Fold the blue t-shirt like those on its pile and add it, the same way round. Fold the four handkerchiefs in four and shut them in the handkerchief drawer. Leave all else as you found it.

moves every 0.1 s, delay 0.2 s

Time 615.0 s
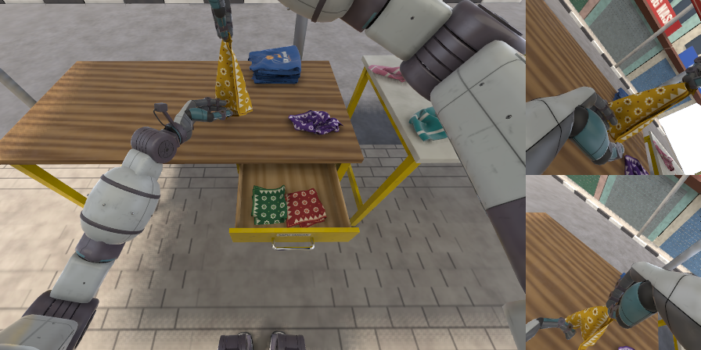C556 R478558411500600499484501599000t522554651i531565653m506566653e581540338 L471610393590516540542479412038t522471653i530413655m506413655e393636248 E500556

hold
L508501503
L517502507
L523503509
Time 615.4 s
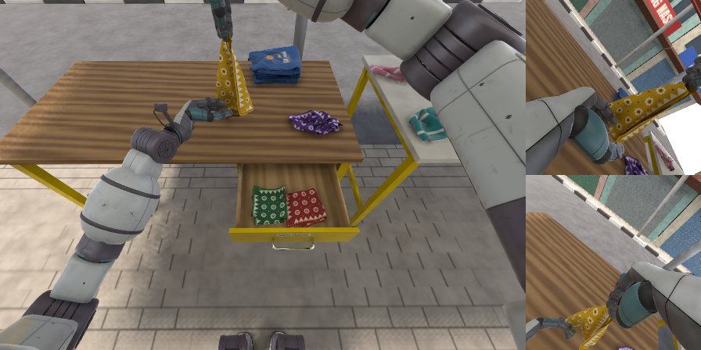C556 R478558411500600499484501599000t522554651i531565653m506566653e581540338 L471610393590516540542479412038t522471653i530413655m506413655e393636248 E500556

L522503509499499501500
L517502507t500496500i500502500m500501500
L513501505t500499500i500501500e510502507
L511502504e507501506
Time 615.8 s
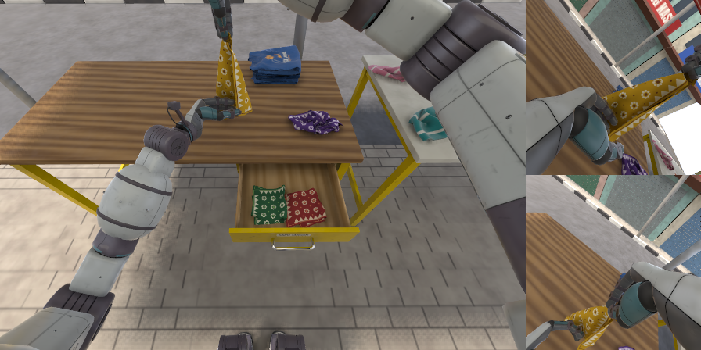C556 R478558411500600499484501599000t522554651i531565653m506566653e580540338 L479611396590517540543479412038t522471653i530413655m506413655e401639252 E500556

L510502504e509502505
L510503505
L510501505
L507500503
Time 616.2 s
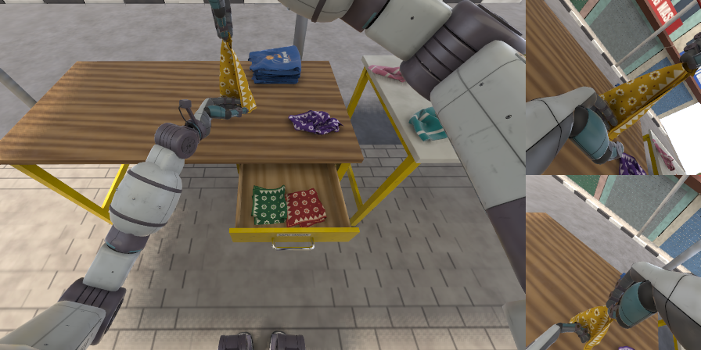C556 R478558411500600499484501599000t522554651i531565653m506566653e581540338 L484612399590517540543479412036t522470653i530414655m506413654e405640254 E500556

L503500501
hold
Lt500498500i500502500m500502500
Lt500495500i500505500m500505500
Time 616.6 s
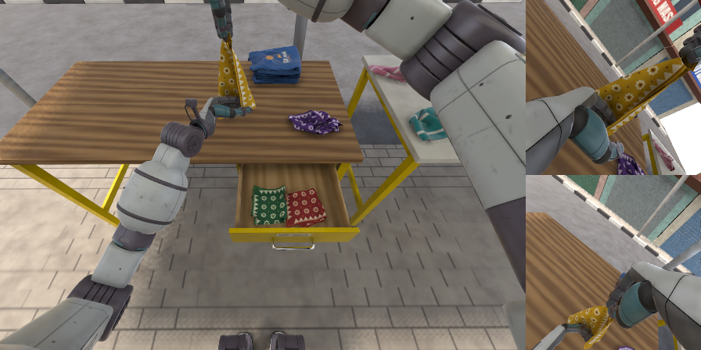C556 R478558411500600499484501599000t522554651i531565653m506566653e580540338 L487612400590517540543479412036t522470653i530414655m506414654e408640256 E500556

Lm500505500
Lt500495500i500505500m500505500
L499500500t500496500i500505500m500505500
Lt500496500i500505500m500505500
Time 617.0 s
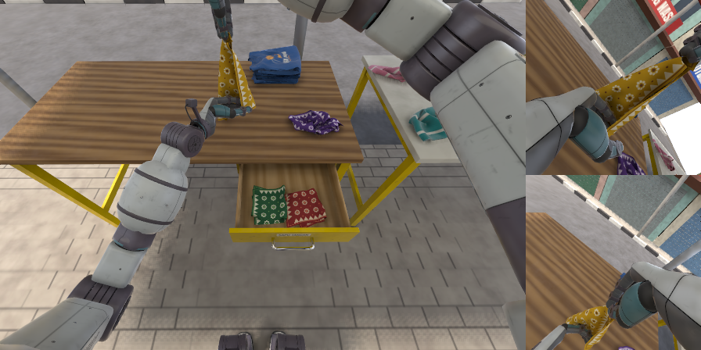C556 R478558411500600499484501599000t522554651i531565653m506566653e581540338 L487612400590517540543479412029t522467653i530418655m506418655e408640256 E500556

Lt500496500i500505500m500505500
Lt500495500i500505500m500505500
Lt499495500i500505500m500505500
Lt499495500i500505500m500505500
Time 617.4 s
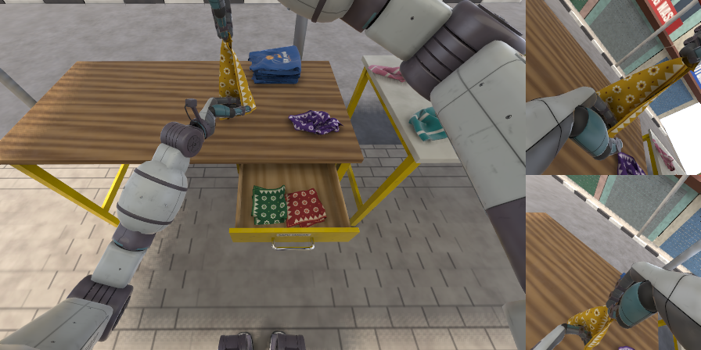C556 R478558411500600499484501599000t522554651i531565653m506566653e581540338 L487612400590517540543479412018t522462653i530424655m506423655e408640256 E500556

Lt500495500i500505500m500505500
Lt500495500i500506500m500505500
Lt500495500i500506500m500505500
Lt500495500i500506500m500505500
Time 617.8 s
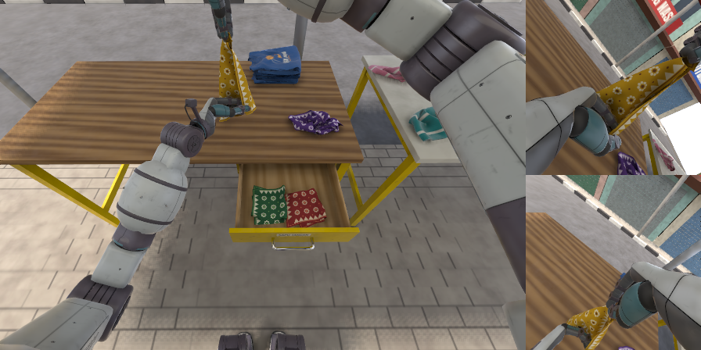C556 R478558411500600499484501599000t522554651i531565653m506566653e581540338 L487612400590517540543479412006t521456653i530430655m506429655e408640256 E500556

Lt500495500i500506499m500506500
Lt500494500i500506499m500506500
L500500501t500492499
Lt501486496i499510497m500504498
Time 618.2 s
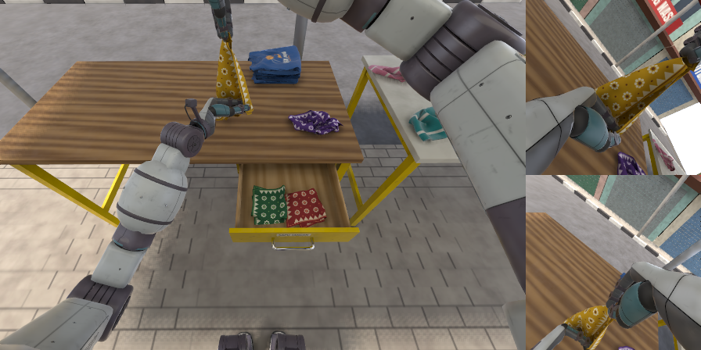C556 R478558411500600499484501599000t522554651i531565653m506566653e581540338 L487612400590517540543479412000t521452654i530435656m506436655e408640256 E500556

L500501501t503476491i498518493m501507495
Lt504468486i498523490m501510494
L499500501
Lt504469487
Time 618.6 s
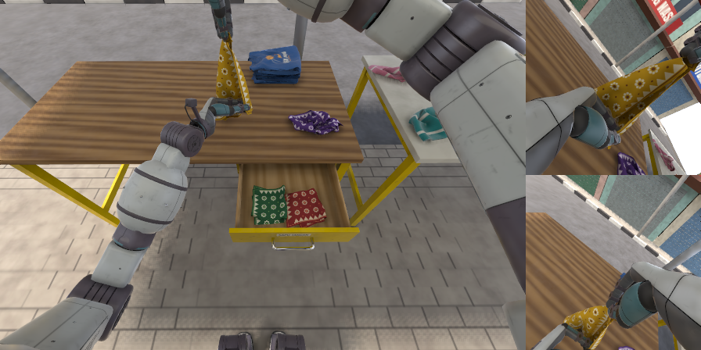C556 R478558411500600499484501599000t522554651i531565653m506566653e581540338 L487612400590517540543479412000t521451654i530436655m506438655e408640256 E500556

hold
hold
L500501501
hold
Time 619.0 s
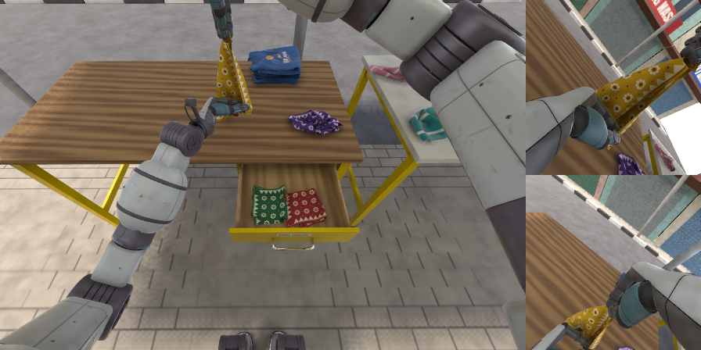C556 R478558411500600499484501599000t522554651i531565653m506566653e581540338 L487612401590517540543479412000t520450654i529436655m506439654e408640256 E500556

L499500501
hold
hold
hold
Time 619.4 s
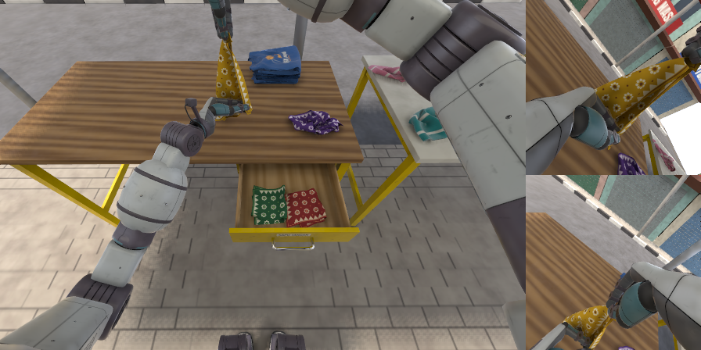C556 R478558411500600499484501599000t522554651i531565653m506566653e581540338 L487613401590517540543479412000t520450654i529436655m506439654e408640256 E500556

hold
hold
hold
hold
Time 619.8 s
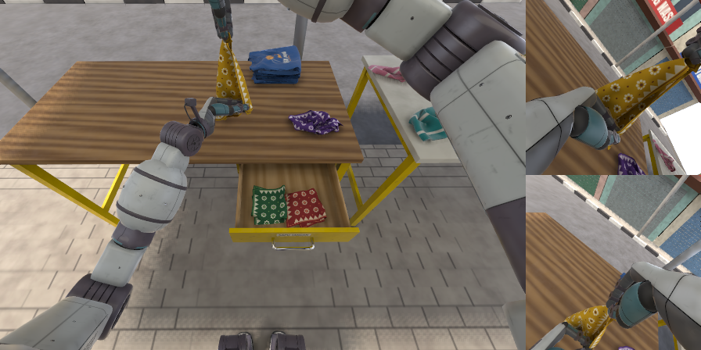C556 R478558411500600499484501599000t522554651i531565653m506566653e581540338 L486613401590517540543479412000t520450654i529436655m506439654e407640256 E500556

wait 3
L499500500
R502501502500502500500 L493499501500502504500
R504502505501505500500 L485498502499503508500
R504503507501506501500 L480497503498503511500
R504504507500505501500 L480498503498503511500
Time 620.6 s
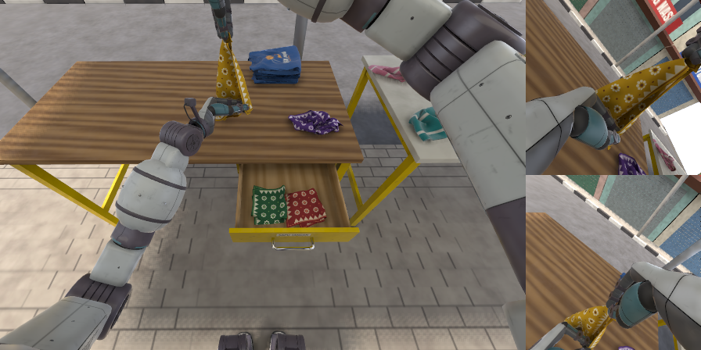C556 R478558411500600499485501599000t522554651i531565653m506566653e580540338 L485613401590519539543480412000t520450654i529436655m506439654e405639257 E500556

R505503506500505501500 L481498504498503511500
R505503506501506501500 L481497504498504511500
R504503506501506501500 L482495503498504511500
R504503506500505501500 L482494504498504511500
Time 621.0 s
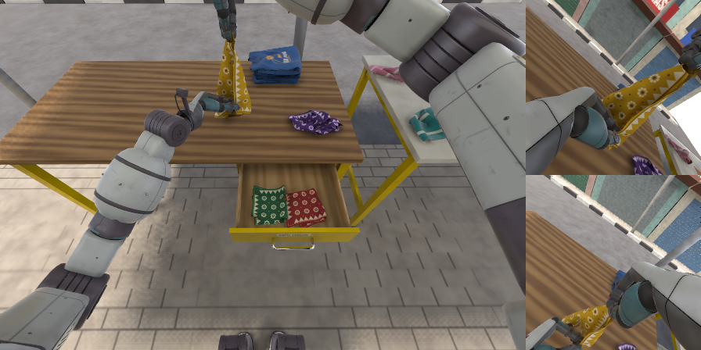C556 R480559414499600499493501600000t522554651i531565653m506566653e580541338 L477612402588534535542484411000t520450654i529436655m506439654e395632261 E500556

R504503506500505501500 L483493504498503511500
R505503506500505501500 L483493504499503511500
R505504506501505500500 L484493504499504511500
R505503506501506500500e500498500 L483493505498504511500e481476513
